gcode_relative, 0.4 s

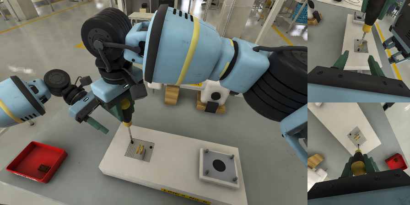R 418 113 229, 1 0 -100, -83 55 -1, 29. L 446 182 137, -27 -81 -52, -95 31 1, 59. Base. Head 6 45. Camera 162 8 529, 71 7 -70, 10 -99 0

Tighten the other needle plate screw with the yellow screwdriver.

T1 G91 G1 X0.1 Y0.1 Z-5.9 A-0.1 B0.2 C-30.8 S0.3
